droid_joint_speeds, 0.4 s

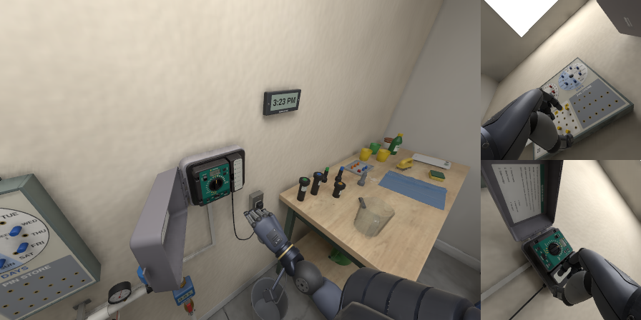R joints -38 22 11 135 45 8 -42, 426 -296 1113, 94 -13 -32, 35 31 88, 11, tips 15 28 125, 16 64 125, 6 44 75, -10 40 66, -21 39 60. L joints -14 45 -35 90 56 78 -23, 436 325 987, 100 -2 0, 0 0 -100, 34, tips 15 -13 124, 15 -80 125, 7 -43 74, -10 -40 66, -22 -39 59. Torso joints 815. Base. Head -35 29. Camera 124 -52 1553, 72 -50 -49, -57 -82 0

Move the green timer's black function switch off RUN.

[0.59, -0.23, -0.02, -0.14, -0.07, -0.50, -0.06, 0.89, 0.000, 0.000, 0.000, 0.000, 0.000, 0.000, 0.000, 0.000, 0.000, 0.000, 0.000, 0.000, 0.000, 0.000, 0.000, -0.01, 0.00, 0.00, 0.01, 0.00, 0.00, -0.01, 0.64, 0.000, 0.000, 0.000, 0.000, 0.000, 0.000, 0.000, 0.000, 0.000, 0.000, 0.000, 0.000, 0.000, 0.000, 0.000, 0.000, 0.000, 0.000, 0.000, 0.00, 0.00]
